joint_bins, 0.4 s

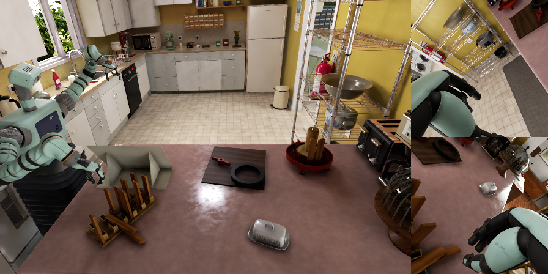R joints 64 69 -25 68 101 -98 36, 588 -456 284, 0 3 -100, 100 0 0, 12, tips 13 27 104, 20 51 105, 6 52 105. L joints 104 100 -49 113 146 -133 104, 359 350 455, 0 0 -100, -96 -29 0, 39, tips 13 -4 105, 13 -75 105, 5 -36 62. Torso joints 318. Base. Camera 1104 -1149 879, -10 86 -50, 100 8 -5

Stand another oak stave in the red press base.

117 115 139 117 150 131 66 46 128 126 128 128 129 128 128 129 128 128 128 128 128 128 128 128 123 128 128 128 128 128 128 128 128 128 128 128 128 128
